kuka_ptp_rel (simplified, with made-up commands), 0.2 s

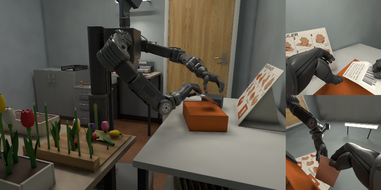R joints 46 81 -96 107 -115 -62 172, 455 -286 202, 81 49 -32, 22 26 94, 0, tips 13 37 104, 17 46 105, 3 46 105, -10 42 102, -23 43 92. L joints 74 3 -92 81 30 -39 96, 540 -224 203, 1 -59 -80, -94 26 -21, 52, tips 13 -7 105, 18 -72 105, 3 -72 105, -10 -72 102, -23 -75 92. Torso joints 727. Base. Camera 341 -1261 413, -14 96 -23, 99 14 0

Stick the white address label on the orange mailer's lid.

R: PTP_REL {A1 2.27, A2 -3.43, A3 -5.29, A4 -4.42, A5 -0.12, A6 -5.15, A7 -1.33}
R: SET_thumb({thumb_x -0.3, thumb_y -1.0, thumb_z 0.0})
L: PTP_REL {A1 -0.79, A2 -4.68, A3 -0.64, A4 -8.15, A5 1.04, A6 3.34, A7 -1.83}
L: GRIP(51.7)
